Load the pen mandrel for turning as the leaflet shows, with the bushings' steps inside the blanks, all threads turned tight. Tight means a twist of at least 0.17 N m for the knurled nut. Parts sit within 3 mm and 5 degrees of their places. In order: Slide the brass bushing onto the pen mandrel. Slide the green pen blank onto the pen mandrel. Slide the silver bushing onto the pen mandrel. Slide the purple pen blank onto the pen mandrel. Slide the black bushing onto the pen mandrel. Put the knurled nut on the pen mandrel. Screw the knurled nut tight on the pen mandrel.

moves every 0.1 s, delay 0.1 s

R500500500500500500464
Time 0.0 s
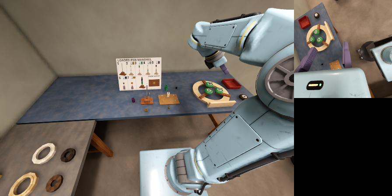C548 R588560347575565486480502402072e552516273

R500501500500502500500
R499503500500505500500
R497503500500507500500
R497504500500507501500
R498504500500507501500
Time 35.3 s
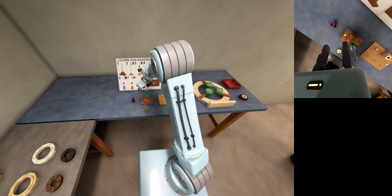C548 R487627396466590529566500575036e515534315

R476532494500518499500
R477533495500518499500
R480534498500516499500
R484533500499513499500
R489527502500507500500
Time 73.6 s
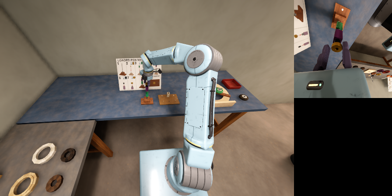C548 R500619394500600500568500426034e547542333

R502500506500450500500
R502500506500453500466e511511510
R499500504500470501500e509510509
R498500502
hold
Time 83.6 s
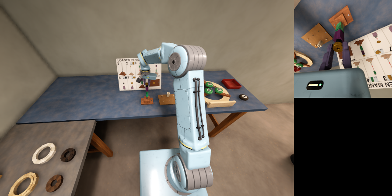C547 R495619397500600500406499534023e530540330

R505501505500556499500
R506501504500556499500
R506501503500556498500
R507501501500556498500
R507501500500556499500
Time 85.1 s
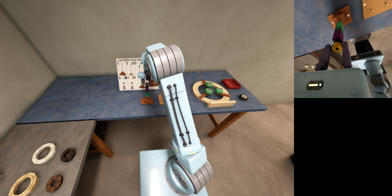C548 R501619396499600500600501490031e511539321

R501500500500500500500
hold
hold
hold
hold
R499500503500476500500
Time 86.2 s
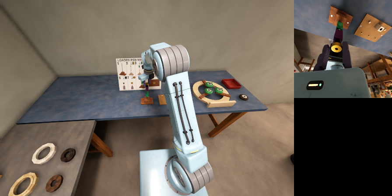C548 R500619399500600500571500570034e516539324

R493500503499444500500
R492501502500444501500
R493501500500445501500
R493500499500444501500
R493500497499444501500
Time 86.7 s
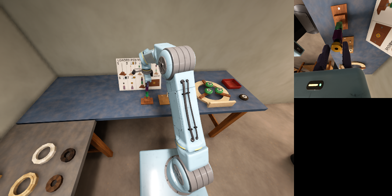C548 R496620400500600500473500596034e522540328

R494500496499445501500
R495500495500444501500e514499503
R496500494500444501500e515499502
R498499493500444501500e514499501
R499500492500444500500
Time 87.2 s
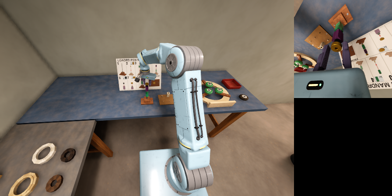C548 R494620397500600500403500523034e529540330

R501500492500444500500
R502500493500445501500
R504500494500446501500
R505500495500446501500
R505500496499446501500
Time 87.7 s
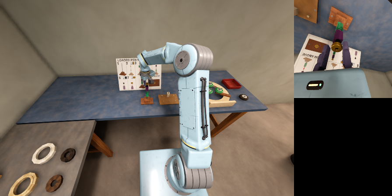C548 R495620394500600500433500426034e536540330

R506500497499448501500
R507500499500447501500e518503505
R507500500500449501500e518504505
R507500501500450500500e515505505
R506500502500450500500
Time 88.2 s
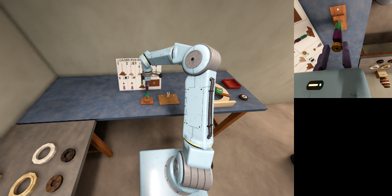C548 R498620393500600500516500401034e545541332

R506500504500449501500
R505500505499450501500
R503500506499449501500
R502500506500450501500e514513511
R502500506500453501466e522521516
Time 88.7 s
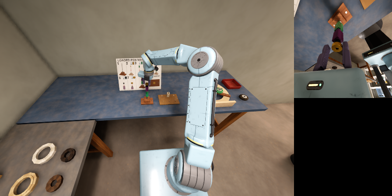C548 R501620395500600500594500466034e551545335

R500500504500470500500e516518514
R497500502500490500500
hold
R500500500500500500500
hold
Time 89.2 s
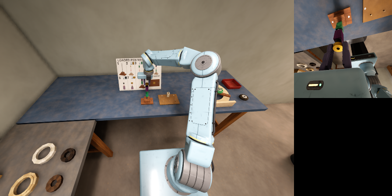C548 R500620397500600500600500501023e557551340

hold
R499501497500522500500e485486490
R499500495500544499500e478479484
R498500495500551499500e483484487
R497500495500551499500e487490491
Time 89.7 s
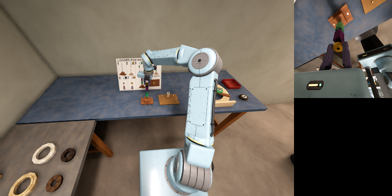C548 R500620395500600500592500461023e552547337

R496501496500552499500
R495501497500551499500
R495501498500551499500
R494501499500551498500
R494501500500551498500
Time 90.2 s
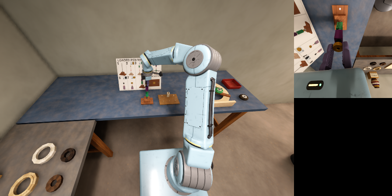C547 R498619394499600500520501402023e546542333

R494501501500552499500
R494501502500553499500
R495501503500554499500e487499499
R495501504500553499500
R496501506500554499500
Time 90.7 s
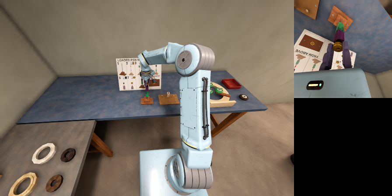C548 R495620394500600500427500431023e538540330

R497501506500552499500
R499501507501554499500
R500501507501555499500
R501501507500556499500
R503501507500556498500
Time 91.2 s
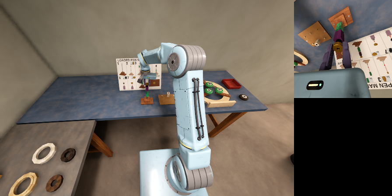C548 R495620397499600500404499527023e530540329

R504501506500556498500e490501499
R505501505500555499500
R506501504500556499500
R506501503500556498500
R507501501500556498500
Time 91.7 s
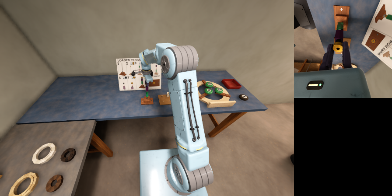C548 R497620399499600500477500597023e524540328

R507501500500556499500
R507501498500557499500
R506501497500556499500
R505501496500556498500e489499494
R504501495500556498500
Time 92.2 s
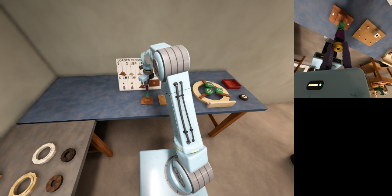C548 R499620398499600500574500567023e517539324

R503501495500556499500
R502501494500553499511
R503501496500535499500
R503500498500512499500
hold
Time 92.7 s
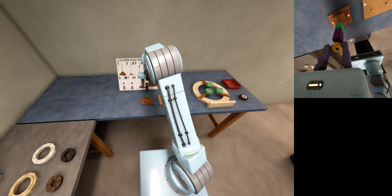C548 R501620396500600500599500489034e511539321

R500500500500500500500
hold
hold
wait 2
R500500503500476500500
R499500506500453500500
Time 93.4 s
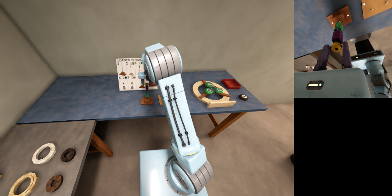C548 R501620396500600500600500494034e510539321

R499500507500445501500
R497500507499444501500
R496500506499445501500
R494501504500445501500
R494500503500445501500
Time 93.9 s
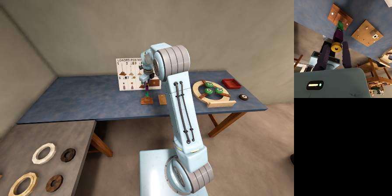C548 R500620399500600500556500583034e517540325

R494500502500448501466
R496500500500468500500
R498500497500489500500
hold
hold
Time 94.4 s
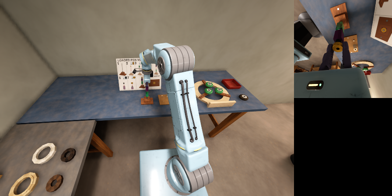C548 R497620399500600500498500600024e521540327

R502500500500517500500
R504500500500533499500
R504500500500538499500
R504500499500538499500
R503500498500539499500
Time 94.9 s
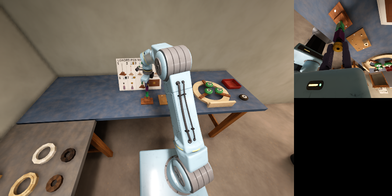C548 R499620399500600500542500591023e519540326

R503500498500539499500
R502500498500534500500
R502500498500527500500
R501500498500516500500
hold
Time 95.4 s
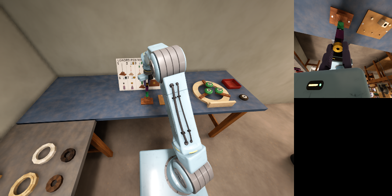C548 R500620398500600500586500552024e514539323

hold
R500500499500510500500
R501500498500518499500
R500500499500513499500
R500500500500505500500
